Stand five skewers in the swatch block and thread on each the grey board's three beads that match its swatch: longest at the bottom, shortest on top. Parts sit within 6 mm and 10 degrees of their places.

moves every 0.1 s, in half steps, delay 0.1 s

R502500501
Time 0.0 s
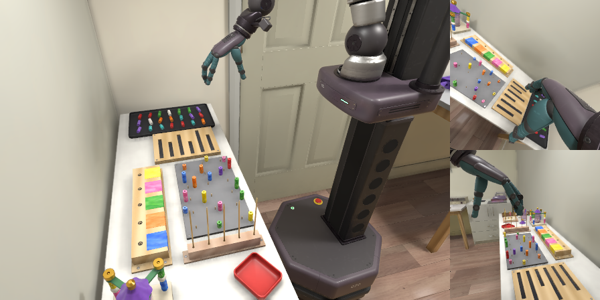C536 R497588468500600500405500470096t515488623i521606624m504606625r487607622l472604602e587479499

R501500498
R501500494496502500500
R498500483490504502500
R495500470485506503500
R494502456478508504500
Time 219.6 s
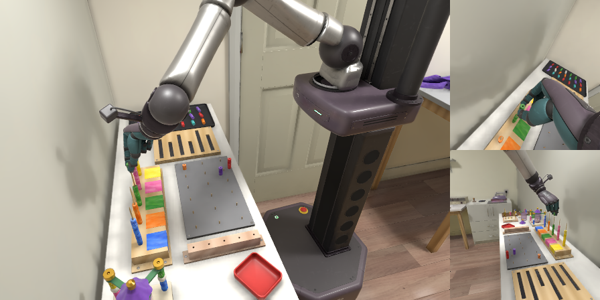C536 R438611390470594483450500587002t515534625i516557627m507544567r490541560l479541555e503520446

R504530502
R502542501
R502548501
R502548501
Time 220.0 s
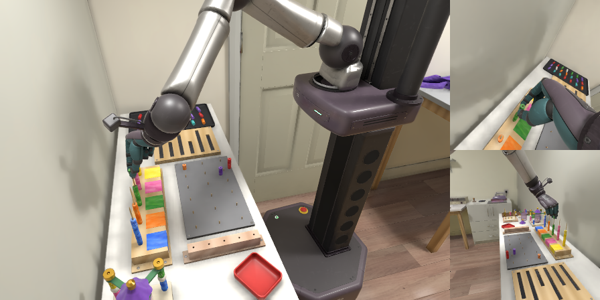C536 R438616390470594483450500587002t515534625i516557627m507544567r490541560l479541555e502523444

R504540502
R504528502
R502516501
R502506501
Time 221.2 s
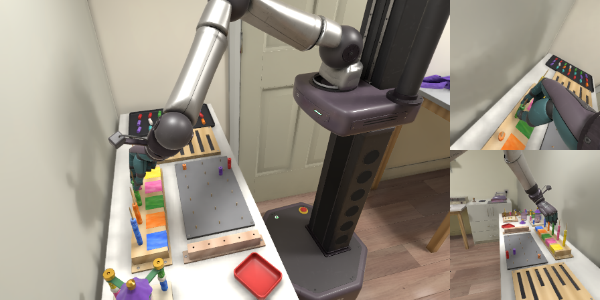C536 R438625390470594483450500587005t515531625i516559627m507544567r490541560l479541555e500528442

Rt500499499i499505499m500501503r500499503l500498503
Ri500500499m500501503r500499503
R504496505i500499500m500500502l500500502
R510496507t500501500i500499500m500500502r500500502
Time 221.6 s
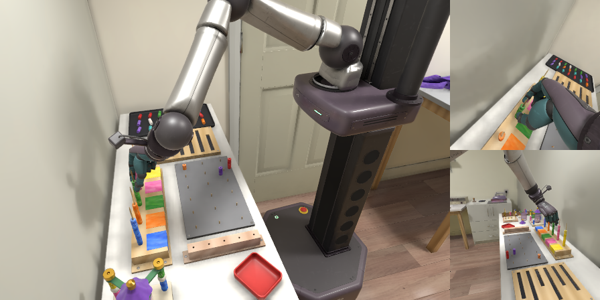C536 R438625390470594483450500587013t515527624i515567625m507544571r490540563l479539557e500528442

R521494516m499500502l500500502e501492516
R533494524
R539498541500496500500m500500502
R543508559500486500500
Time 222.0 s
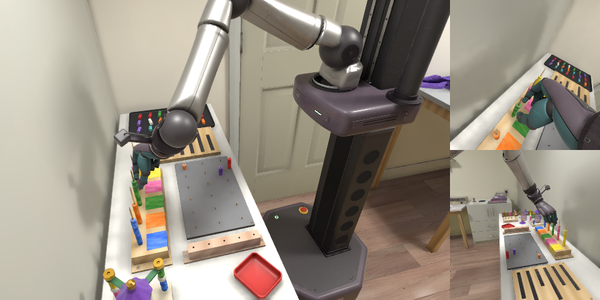C536 R441625392470594483450500587012t515528624i515566625m506544573r490540565l478539560e500526445

R542518574500476500500
R540526587500468500500r500500501
R538528590500462500500
R539530593500458500500
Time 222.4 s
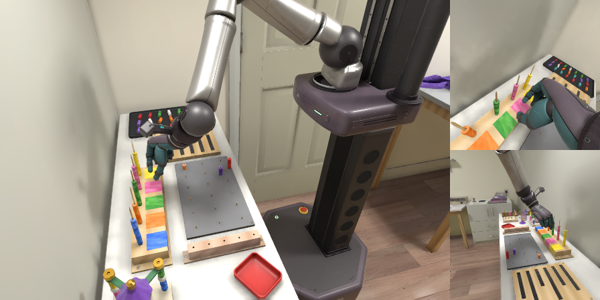C536 R449627403472594480440499580012t515528624i515566625m507544574r490540566l478539560e502520455

R540532591498458499500e517480584
R540532591500458500500e515488587
R538532590500458500500
R537530588500458500500
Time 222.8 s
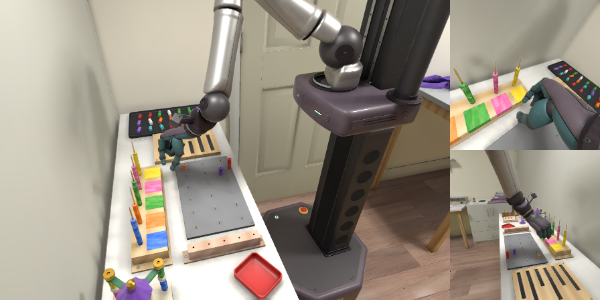C536 R455633419478594473421500562012t515528624i515566625m507544574r490540566l478539560e505516469

R535528580498458499500
R530524568501456498500
R524518553500460500500
R516514538500466500500
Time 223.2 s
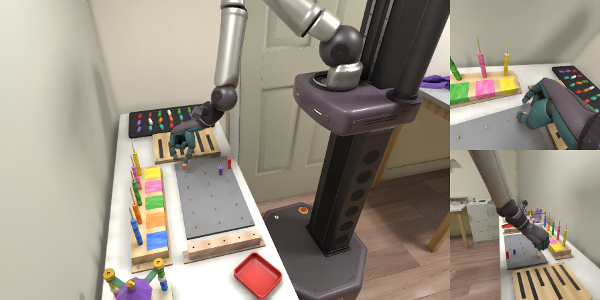C536 R462638434487594468408500539012t515528624i515566625m507544574r490540566l478539560e509516485

R509512525500476500500
R502512513
R497510505
R496508503
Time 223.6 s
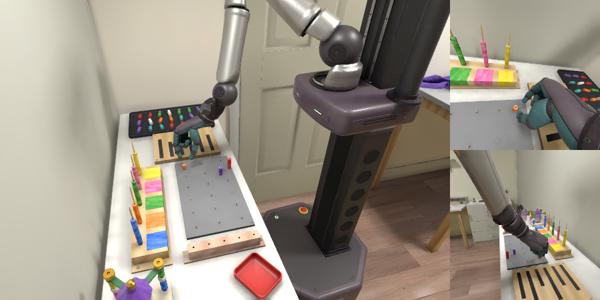C536 R464641439492594467403500523012t515528624i515566625m507544574r490540566l478539560e511518494

R497506501
hold
hold
hold
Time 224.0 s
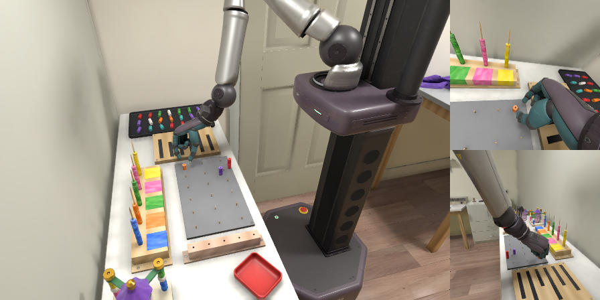C536 R463643439492594467403500523012t515528624i515566625m507544574r490540566l478539560e511519494

hold
hold
R503498499
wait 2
R501504494
R499510488
R499518486e485524499
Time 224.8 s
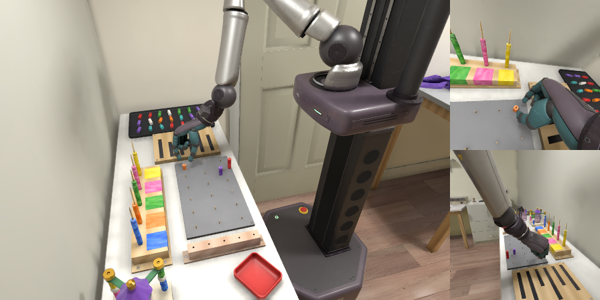C536 R463643439492594467403500523012t515528624i515566625m507544574r490540566l478539560e510519494

R499522486
R499524488
R500520491
R500514496
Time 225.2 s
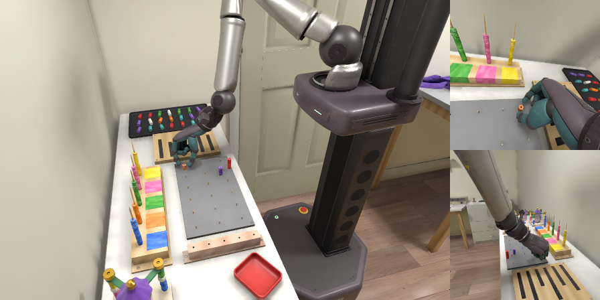C536 R463648436492594467403500523012t515528624i515566625m507544574r490540566l478539560e507525493

R501508498
hold
hold
R502500501
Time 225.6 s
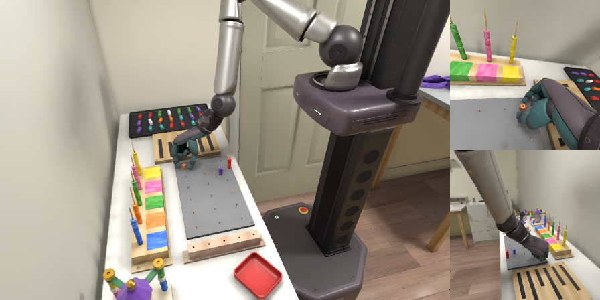C536 R463649436492594467403500523012t515528624i515566625m507544574r490540566l478539560e506526493

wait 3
Rt499505500i500495500
hold
Rt500505500i501495500
Rt500505500i501495500
Rt500505500i501495500
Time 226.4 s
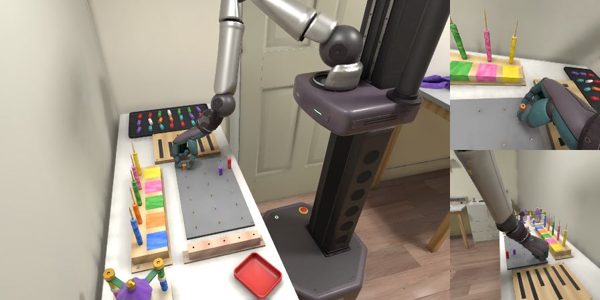C536 R463649436492594467403500523006t515532625i516561625m507544574r490540566l478539560e506526493

Rt499505500i500495500
Rt500503499i500498499
Rt500508497i501494497m500500498r500501498l501501498
Rt500509497i501493497m500500497r500500497
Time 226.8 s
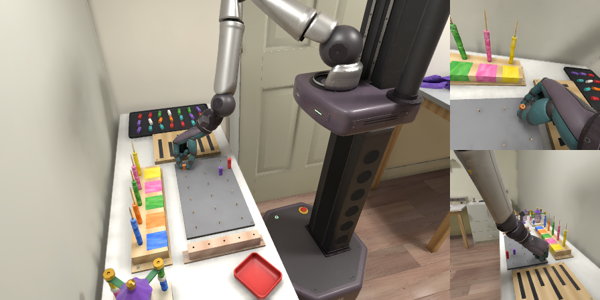C536 R463649436492594467403500523003t516533625i516558626m506544574r490540566l478539560e506526493

R502492501i501493498m500500497l501500497
R502482501t500507498m500500497r500500497l500500497
R503466499t500506498i501494498m500500497r500500497
R501452498t500505499i501495499m500500497l500500498
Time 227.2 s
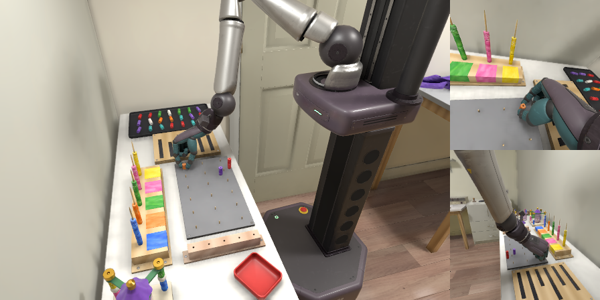C536 R463648436492594467403500523001t515535624i516558625m507544571r491540563l479539557e507525493

R499432488m500500497r499501498l500501498
R495420475m500500499l500501499
R486420445500508500500
R480428419500518500500e514438401
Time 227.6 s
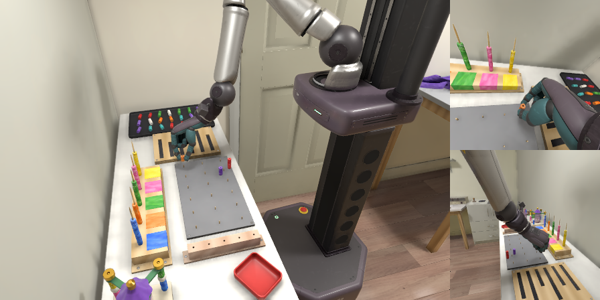C536 R462637434492594467403500523002t515534625i516558626m507544568r490541560l478540554e512514489

R474438400500528500500
R473444393500536500500
R474448391500540500500
R475448389500542500500e498496397
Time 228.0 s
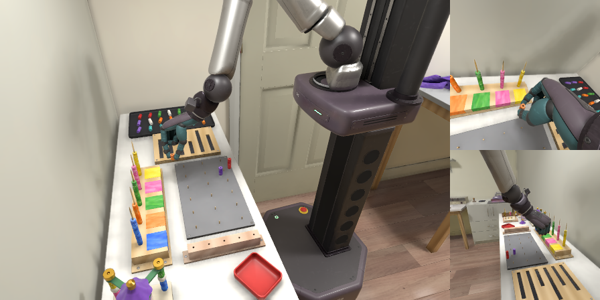C536 R457625418487594468407500537002t515534625i516558626m507544568r490541560l478541554e514504470

R475450389500544500500e490510411
R475450389500544500500
R477452390500542500500
R478452393500542500500
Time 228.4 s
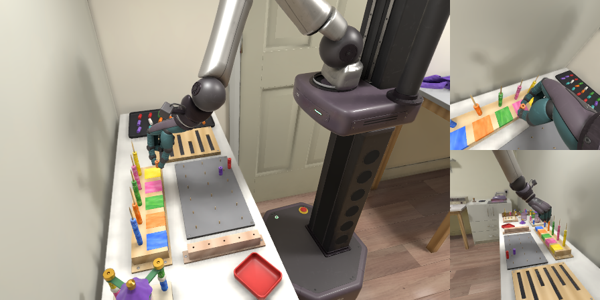C536 R451616398479594473420499560002t515534625i516558626m507544568r490541560l478541554e513505452

R480456406500542500500
R481462420498542499500
R488472442498536499500t501506498i501494498
R492482460500530500500t501507498i501493498m500500499
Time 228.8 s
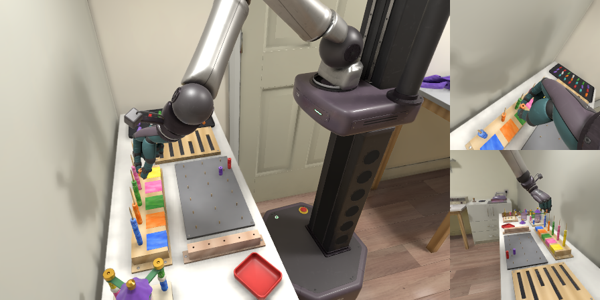C536 R447608380473594479439500579002t515534625i516558626m507544568r490541560l478541554e510512438

R494494481t501508498m500500498r500501499l500500499
R497504496500508500500t501505498i500495498
R497508505t501505499m500499500l501500500
R499508506r500500501
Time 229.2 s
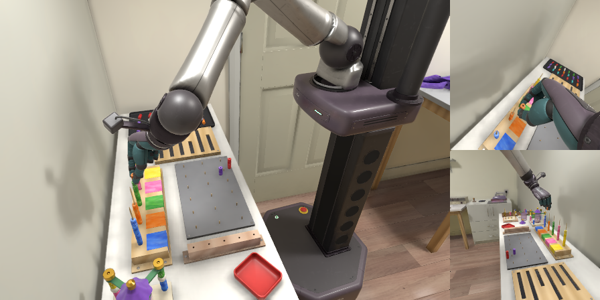C536 R446607375471594483450500586002t515535625i516558626m507544566r490542559l478541554e510516431

Rm500500501
hold
hold
hold
hold
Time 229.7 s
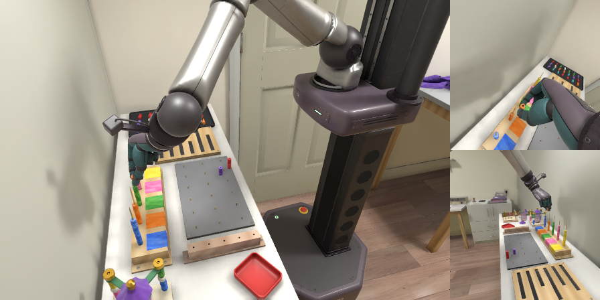C536 R445608376471594483450500587002t516534625i516558625m507544567r490542560l479541554e509517431

R503498504
R502498505
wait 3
R490500497
R481504492
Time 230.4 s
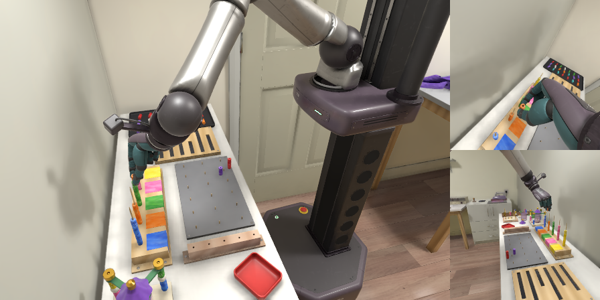C536 R445608376471594483450500586002t516534625i516558625m507544567r490542560l479541554e509516431

R481506492
R488508496
R497508501
R501510503499500502500
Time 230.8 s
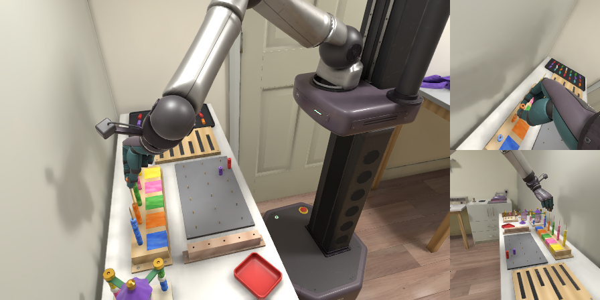C536 R442609374471594483450500587002t516534625i516558625m507544567r490542560l479541554e508519430

R501512503
R501516503t499505498m500500501l500500501
R501522503
R501530503
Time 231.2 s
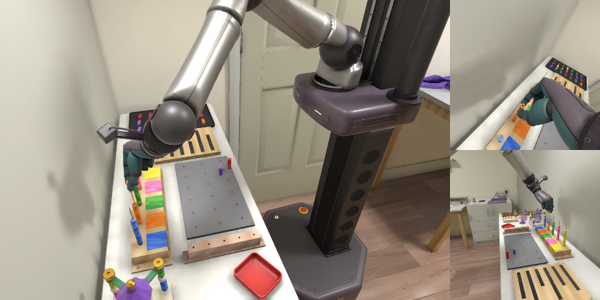C536 R442612374470594483450500586002t516534625i516558625m507544568r490542560l479541554e508520429

R502542501
R502548501
R502546501
R504540502
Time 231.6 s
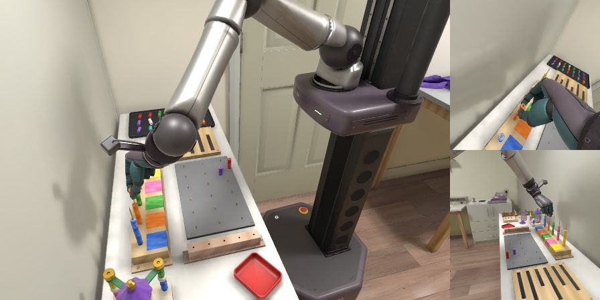C536 R442619374470594483450500587002t515534624i516558625m507544568r490542560l478541555e506524428

R504528502
R504516502
R501506503
hold
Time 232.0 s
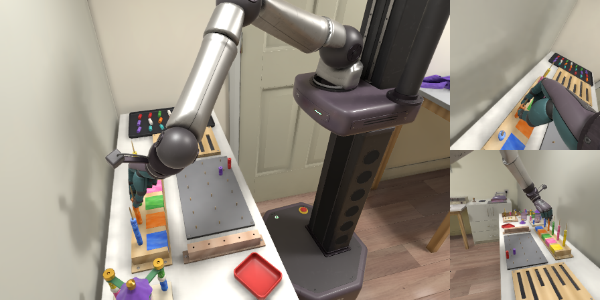C536 R442625374470594483450500587002t515534624i516558625m507544568r490542560l478541555e505528426

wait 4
Rt500503500i500498500
Rt500501500i500500501
Rt500498500i500502500
Rt500495499i500504499
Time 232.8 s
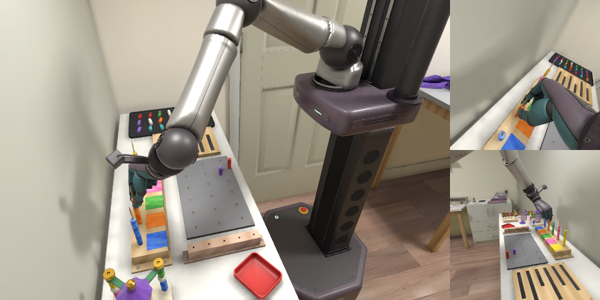C536 R442625374470594483450500587003t515534625i516558626m507544568r490542560l478541555e505528426

Rt500492500i499508499m500500502r500500501l500500501
Ri499508500r500499503l500500502
Rt500497500m500500502r500498503
Rm499500502r500499503l500500502
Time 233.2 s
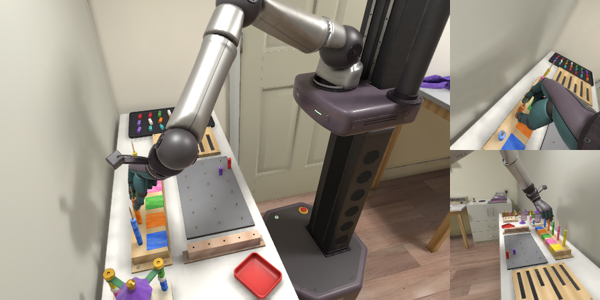C536 R442625374470594483450500587013t515527624i515566625m507544570r490541562l478541556e505528426

R506496506m499500502r500500502
R513494509m500500502r500500502
R526490519m500500502l500499501
R538486531r500500501
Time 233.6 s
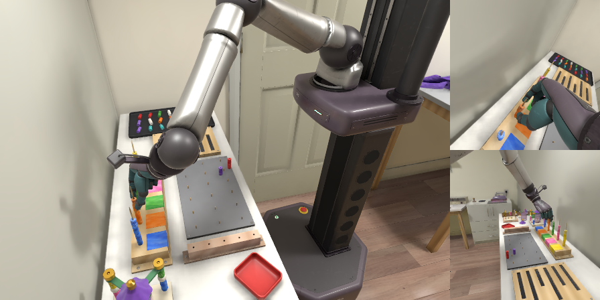C536 R443625375470594483450500587014t515527624i515568625m506544572r490540565l478541558e505527427

R548480550
R554474569m500500501l501500501
R557468585
R557464594l501500501
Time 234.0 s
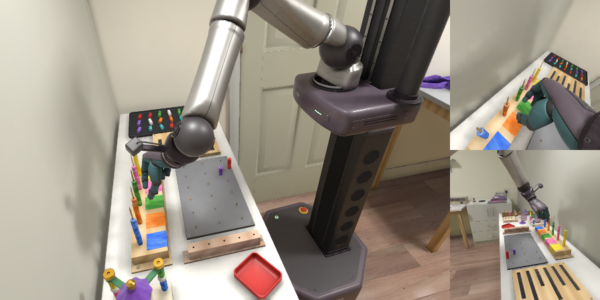C536 R451622382470594483450500586014t515527624i515568625m506544574r490540566l478540559e507519432

R556464595
R554464594
R549466587
R544470575
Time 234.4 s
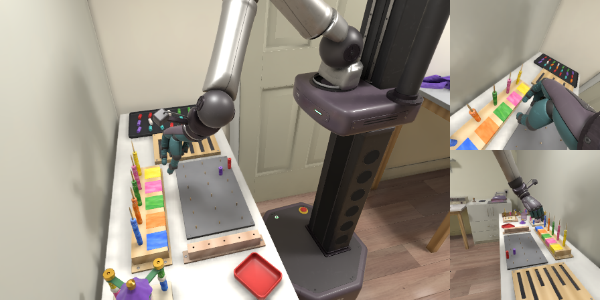C536 R461616399470594482450500586014t515527624i515568625m506544574r490540566l479540560e513506443

R534478559
R525484543
R515490526
R507494513
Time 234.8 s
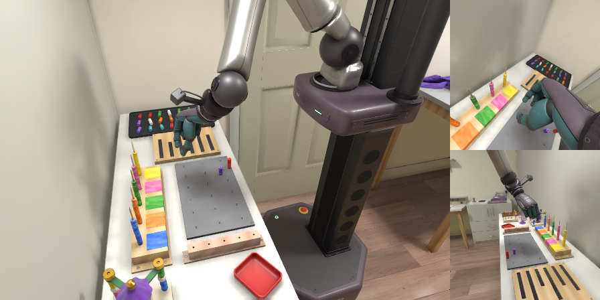C536 R467612410470594483450500586014t515527624i515568625m506544574r490540566l479540560e520498450

hold
hold
hold
hold
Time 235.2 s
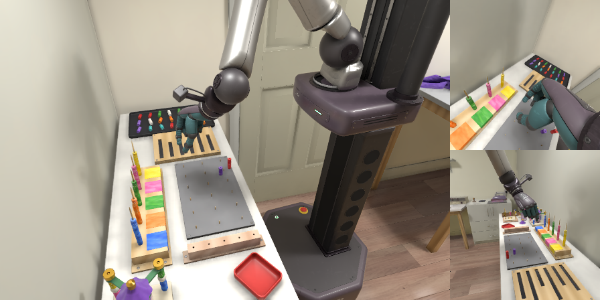C536 R468611411470594483450500586014t515527624i515568625m506544574r490540566l479540560e521497451

hold
hold
hold
hold
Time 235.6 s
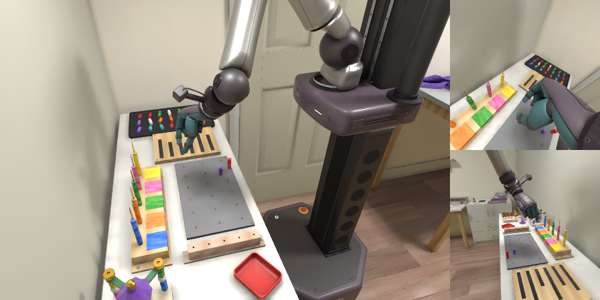C536 R468611411470594483450500587014t515527624i515568625m506544574r490540566l479540560e520497451

hold
hold
hold
hold
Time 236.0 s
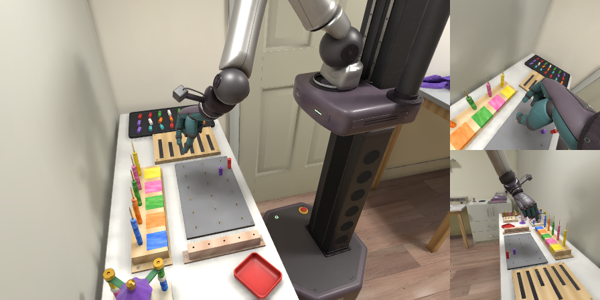C536 R468611411470594483450500587014t515527624i515568625m506544574r490540566l479540560e520497451

done
